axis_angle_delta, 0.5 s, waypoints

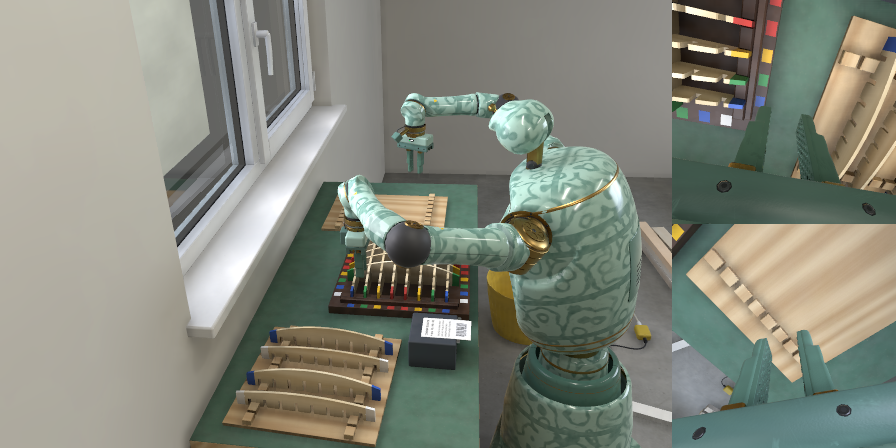R 589 -347 181, 0 0 -100, 98 -18 0, 25. L 507 281 161, -1 0 -100, -24 97 0, 25. Base. Camera -97 1543 1001, 42 -79 -45, -90 -44 -6

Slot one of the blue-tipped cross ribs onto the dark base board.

right position: 0.0 0.0 0.0; rotation: 0.23 0.93 0.27 0.1
left position: 3.3 13.2 -1.8; rotation: 0.40 -0.07 -0.91 1.9
base: 0.0 0.0 0.0
